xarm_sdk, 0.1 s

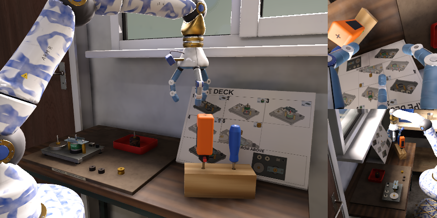R 565 -35 258, 0 -1 -100, 48 88 -1, 86, tips 0 -56 147, 43 25 147, -41 23 147. Base. Camera 45 -561 377, 60 77 -20, 79 -62 -1
arm.set_servo_cartesian([564.9, -35.4, 257.5, -179.6, 0.0, 151.6])
arm.set_gripper_position(512)
arm.move_thumb(0.0, -55.9, 146.9)
arm.move_index(43.2, 24.7, 147.0)
arm.move_middle(-40.6, 23.2, 146.8)
base.move(0.0, 0.0, 0.0)

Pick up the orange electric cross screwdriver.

arm.set_servo_cartesian([547.2, -76.4, 262.3, -179.9, -0.3, 144.6])
arm.set_gripper_position(447)
arm.move_thumb(0.0, -47.9, 146.9)
arm.move_index(39.1, 22.7, 147.0)
arm.move_middle(-36.6, 21.2, 146.8)
